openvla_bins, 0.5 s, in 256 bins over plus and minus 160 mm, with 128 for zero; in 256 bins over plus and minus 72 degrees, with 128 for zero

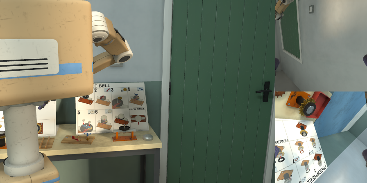R -525 40 1296, -87 47 11, -39 -56 -73, 126, tips 0 -74 146, 0 74 147. L -783 -271 930, 60 -9 80, -80 -9 59, 126, tips 0 75 146, 0 -74 147. Base. Camera 553, 1 -98 -21

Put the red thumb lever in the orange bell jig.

167 137 178 63 207 174 255 128 128 128 128 128 128 128 128 128 128 128 128 255 128 128 128 128 128 128 128 128 128
